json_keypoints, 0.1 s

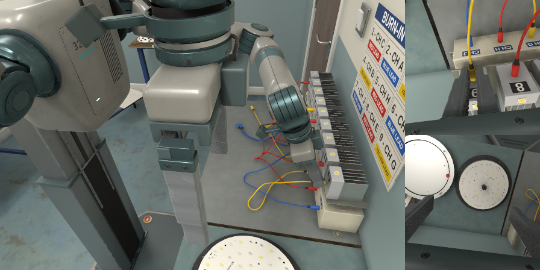R 461 -332 474, 0 0 -100, 0 100 0, 128. L 675 -21 160, 41 0 -91, 1 100 1, 11. Base. Camera 522 -538 720, -22 75 -62, 97 21 -9
{"right": {"points": [461.6, -331.8, 594.0, 461.4, -405.5, 473.9, 461.4, -257.5, 474.2]}, "left": {"points": [625.9, -21.6, 269.4, 675.5, -5.7, 160.2, 675.3, -36.7, 160.0]}, "base": [0.0, 0.0, 0.000]}

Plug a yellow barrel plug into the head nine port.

{"right": {"points": [463.0, -331.8, 593.5, 462.7, -405.7, 473.4, 462.7, -257.7, 473.6]}, "left": {"points": [635.8, -21.5, 269.7, 686.8, -11.3, 161.1, 686.7, -31.3, 161.0]}, "base": [0.2, -0.1, 0.000]}
